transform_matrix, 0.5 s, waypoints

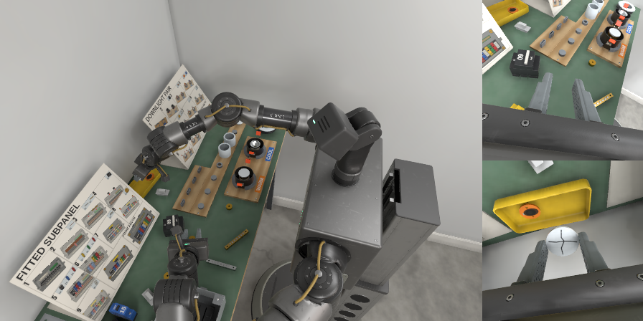R 774 -65 99, 57 -6 -82, 10 100 0, 45. L 450 146 160, 30 -78 -54, -93 -36 0, 30. Base. Camera 148 536 1024, 21 -63 -75, -95 -30 -2
right matrix: -0.814 0.099 0.573 0.774 0.080 0.995 -0.058 -0.065 -0.576 -0.002 -0.818 0.099; gripper: 0.045
left matrix: 0.197 -0.932 0.303 0.450 -0.508 -0.361 -0.782 0.146 0.839 0.000 -0.544 0.160; gripper: 0.030
base: 0.000 0.000 0.000

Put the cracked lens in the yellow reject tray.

right matrix: -0.813 0.099 0.573 0.795 0.080 0.995 -0.059 -0.066 -0.576 -0.002 -0.817 0.047; gripper: 0.043
left matrix: 0.196 -0.932 0.303 0.450 -0.508 -0.361 -0.782 0.146 0.839 -0.001 -0.545 0.160
